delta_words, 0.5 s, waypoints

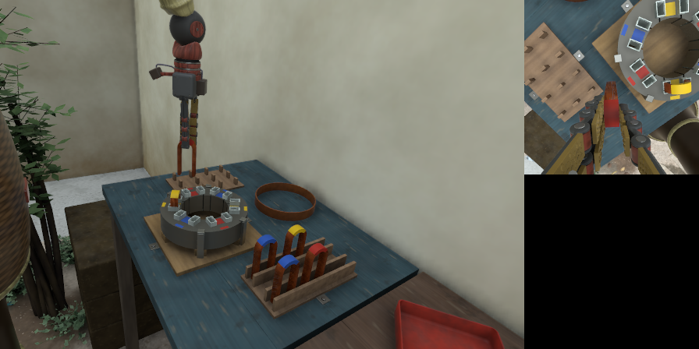R -173 302 824, 0 100 0, -4 0 -100, 17. Base. Camera 509, 4 42 91, 99 -10 0

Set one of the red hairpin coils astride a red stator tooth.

R right 19 up 1 near 39 ccw 22 close 9 B500500500
